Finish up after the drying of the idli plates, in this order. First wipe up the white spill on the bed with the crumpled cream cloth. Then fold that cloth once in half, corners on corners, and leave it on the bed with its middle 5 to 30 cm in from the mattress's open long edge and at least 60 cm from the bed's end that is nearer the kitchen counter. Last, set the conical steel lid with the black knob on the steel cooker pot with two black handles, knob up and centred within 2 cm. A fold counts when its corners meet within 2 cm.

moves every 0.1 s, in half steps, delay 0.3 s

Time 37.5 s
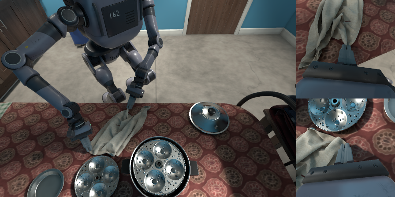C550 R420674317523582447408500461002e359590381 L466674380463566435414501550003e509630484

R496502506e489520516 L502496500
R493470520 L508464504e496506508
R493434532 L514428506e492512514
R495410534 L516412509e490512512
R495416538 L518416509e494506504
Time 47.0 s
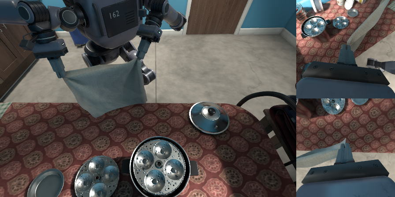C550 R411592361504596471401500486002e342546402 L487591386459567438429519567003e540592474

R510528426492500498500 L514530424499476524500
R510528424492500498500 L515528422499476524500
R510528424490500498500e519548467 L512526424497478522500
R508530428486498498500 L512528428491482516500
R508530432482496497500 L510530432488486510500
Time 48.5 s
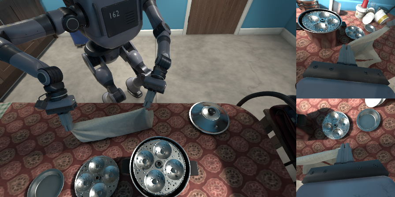C550 R415631323510585447402500481002e349568387 L493630348463547420410500543003e517601463

R482552561 L482552557512504494500
R482552559502498500500 L484554556510504494500
R484552552 L484554550510504494500
R487550546 L485550544510504494500
R489550542502500500500 L487550540512502494500e493532522
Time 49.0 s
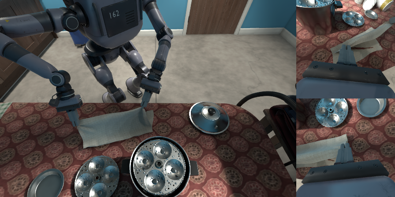C550 R411646337512584447402500479002e349560388 L488645361463556426411500545003e523612472

R489550540 L487552538512502494500e479540523
R489550538502500500500 L489554538512504496500e471544525
R489550536502500500500 L489550536510504496500e473536523
R493534526 L491534524506502496500
L496514510
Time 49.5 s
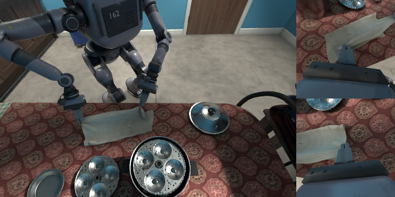C550 R408659348512584448403500478002e348565388 L485659372464565433412500547003e522621479

hold
L500500500502500500500
L500500500
hold
hold
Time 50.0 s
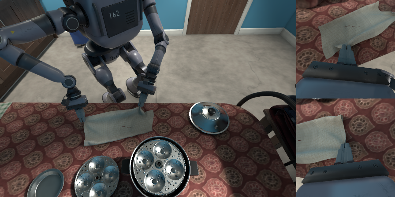C550 R407665352512585448403500478002e348570388 L483665377465568436413500549003e519626482

hold
hold
Le518486495
L500498498e532474491
Le536466487
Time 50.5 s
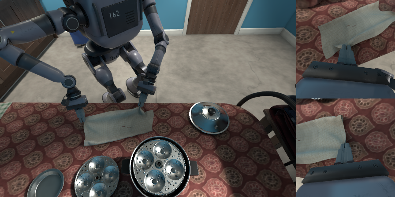C550 R407665352512585448403500478002e348570388 L483665377464568436413500549003e519625482

Le532466487
Le530464487
R502496500 L506494496498500500500e522468489
R512478496 L517472479492502498500e512476488
R524460493 L529454465488502498500
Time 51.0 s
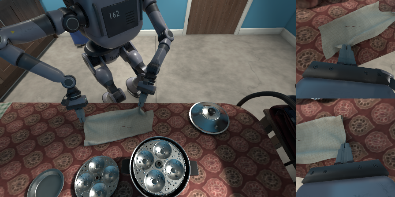C550 R407665352512585448403500478002e348570388 L483664377464569436413500549003e525619480

R528454491500502502500 L533446457488504498500
R526454489 L535444455488504498500
R524456487 L531444455486502498500
R525456479 L531446455484500497500
R525456471498502500500 L530446451482498497500
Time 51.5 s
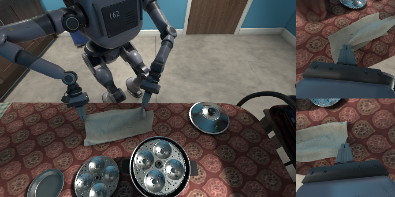C550 R412657351511585448402500479002e348568388 L489655369464564432414505550003e529612476

R525458461496502498500 L528448447480496497500
R524460451494502498500 L526448445478492497500
R524462445494502500500 L522450445476490495500e481478477
R522470447494502500500 L520458449476490495500
R515482456494502498500 L517476457480492497500
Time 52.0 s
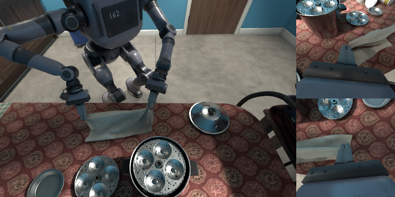C550 R418645344511584447402500480002e348569388 L497641356467553422413515547003e527607471

R509500474494500498500 L511510476488496500500
R504516492494500500500 L502538494
R502528504496500500500 L500554504
R500528506496500498500 L498550506
L498530504
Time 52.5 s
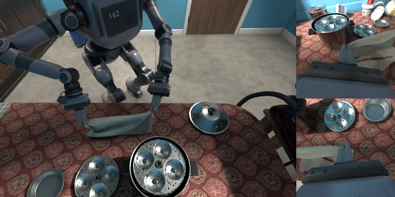C550 R422641333511581443402500481002e349580387 L501636346473541413411524539003e520604466

R500506502 L500510500
hold
L500500500
hold
hold
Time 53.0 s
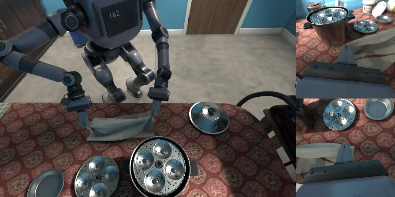C550 R422645334512580441402500481002e349583388 L501644347473540413411524539003e515608466

hold
hold
hold
hold
hold
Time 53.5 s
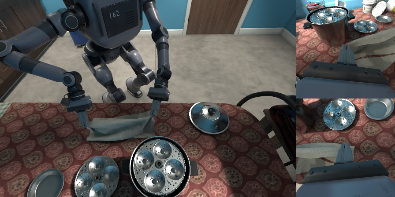C550 R422645334512580441402500481002e349583388 L501644347473541413411524539003e515608466

hold
hold
hold
R495520526510500502500 L499520528512504502500e532504515
R492542552520498505500 L496542556524510507500e553512532
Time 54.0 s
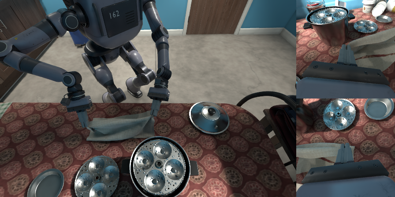C550 R422645334512580441402500481002e349583388 L501644347473541413411524539003e515608466

R492552564524498507500 L498558570528512509500e551518536
R492554560522498505500 L494558566528514507500
R492556556516498503500 L494558558526512505500
R490556550510498502500 L494556550526510503500
R491558544506498502500 L495558544524508501500
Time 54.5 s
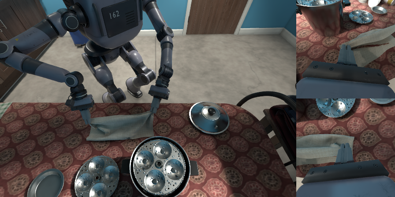C550 R421654344509587452402500480002e349584388 L500653358465552422413513547003e523610470

R493556540504498500500 L497558540522508501500
R493548530 L497552532514506500500
R495536520500500500513 L497538520506502500512
R496524512500500500500 L500524510
R498514506500500500520 L504514506500500500519
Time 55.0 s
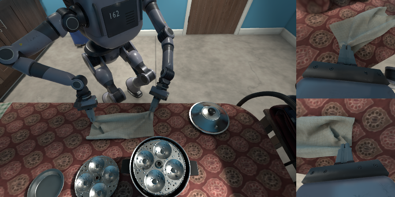C550 R419669356509591459402500478002e349589390 L499668370458566438417501556003e525613474

R490506502 L508506504
R482504501500500500531 L516504509500500500511
R476502501 L522502511
R474500501500500500503 L524498511500500500503
R478484501 L520484509
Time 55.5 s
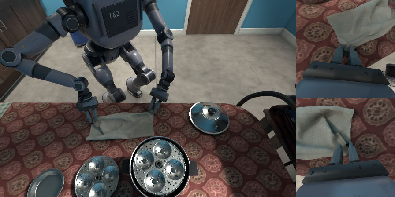C550 R417674358509591459402500478033e349592391 L500673372458567438417500556033e524615475

R484466499 L514466506
R494450500 L508450502e536478509
R498444500502500500500 L504442502
R504442498 L504438510
R510446496500498500504 L507438522500500500504
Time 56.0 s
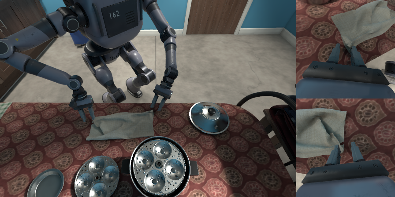C550 R412669358510590458403500478036e347581389 L505668375458567438417500556036e529615478

R518450497498496500500 L513434544
R524456497498492500507 L518432565498500502508
R528460495496490500500 L524432577
R530460493496490500511 L523432579498500502503e562472576
R532460493496492498500 L523432581
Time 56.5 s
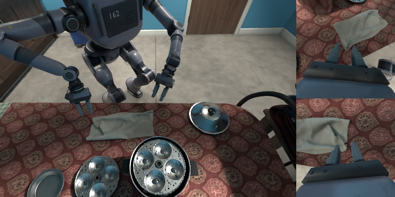C550 R414655358511590458403500476036e349566387 L507651381458567438417500556044e541609484

R532460493496492498514 L523432581498502502503
R532462495496490498500 L523434581
R528464495498490500500 L522436577498500502500
R518478497 L514460548
R506492498 L505486518
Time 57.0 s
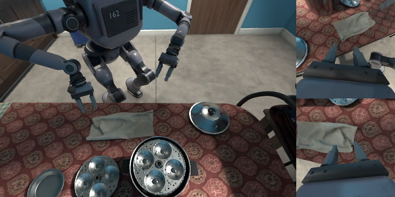C550 R423644356515589457405500468050e349566387 L513634403458565437417500556050e556603504

hold
hold
hold
hold
hold
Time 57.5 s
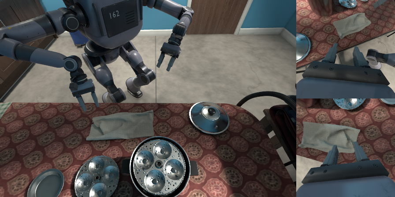C550 R426640356516589457407500464050e349570387 L515627411457564436417500556050e560599515

R502502500
hold
hold
R500500500498500500500
hold
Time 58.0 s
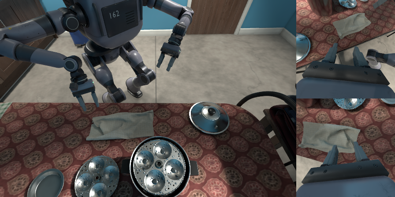C550 R426641356516589457407500464050e349570387 L515627411457564436417500556050e560599515

R512490502498498498500 L516496487498494500503
R536472505496492496500 L545492467494482500500
R554460508492488496504e510616504 L566490452492470502504e500496492
R558458510492486496500e528622501 L572490448490466502500
R560458510492486496506 L570488446490468500506e483532481
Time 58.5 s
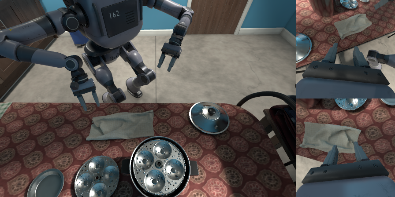C550 R427640356517588456407500464050e348572387 L516627410458564436416500555050e560599514

R558458510492486496500 L568488448490470500500e461572475
R558458510492488496500 L570492450490468502500e445586468
R556458510492488496500 L574492450490466502500e441574460
R558458510492486494503 L574492450490466500504e443558454
R558458512492486494500 L574492450490466500500e446542448
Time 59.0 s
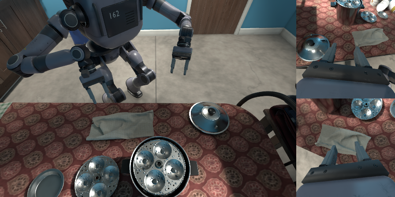C550 R442628359526584453412501452056e356597386 L536623395479557420404503527056e556606510

R558456512492488496500 L574490450490466500500e446530444
R558458510492488496500 L572490450490466502500e448518440
R558458510492486496504 L572490452490466502503e450508438
R558458512494486496500e557490478 L572488452490466500500e450498434
R558458512494488494500e553480476 L574486450490466500500e450486430
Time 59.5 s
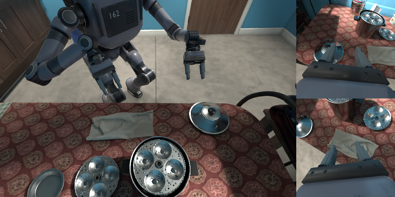C550 R458617362535580451418501442059e373606381 L555621382504549413400503497060e542619498

R558458512492488494500e553480480 L572486450490466500500e452474428
R546466511494488496500e543482483 L557490462492474500500e462472441
R524482507e520486491 L529494479496486498500
R506496502500498498503 L508496494500494498503
hold
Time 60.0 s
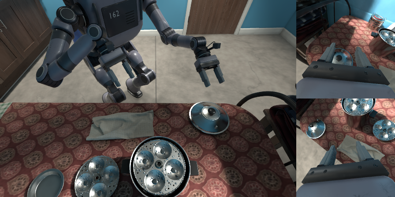C550 R473606365544575451425500433063e389604375 L574618370529542414405500468063e529617481

hold
hold
hold
hold
hold
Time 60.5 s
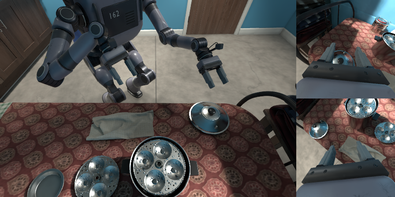C550 R474605365546574451427500432066e391602374 L576617368533541415407500464063e527615477

hold
hold
R500502500 L500504500
R500512500e502512500 L500514500e500512500
R500526500e502528500 L500528500e500528500
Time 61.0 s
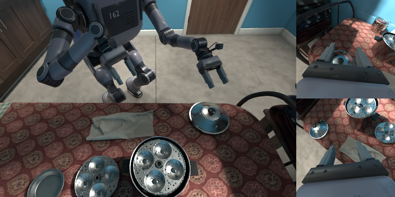C550 R474605365546574451427500432066e391602374 L576617368533541415407500464066e527615477

R500542500e502540500 L500542500e500542500
R500552500e498546502 L500550500e500548502
R500556500e496550502 L500556500e498550502
R500552500e498548502 L500554500e498548502
R500546500e500544500 L500546500e498544500
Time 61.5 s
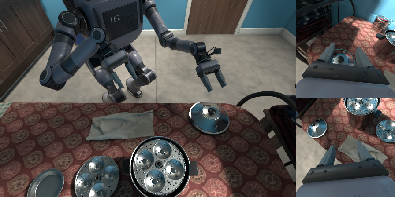C550 R474612365546574451427500432066e391607374 L576624368533541415407500464066e527620477

R500540500e502542500 L500540500e500542500
R500542500e502542500 L500542500e500542500
R500542500e502542500 L500540500e500542500
R500542500e502542500 L500540500e500542500
R500540500e502542498 L500538500e500542500
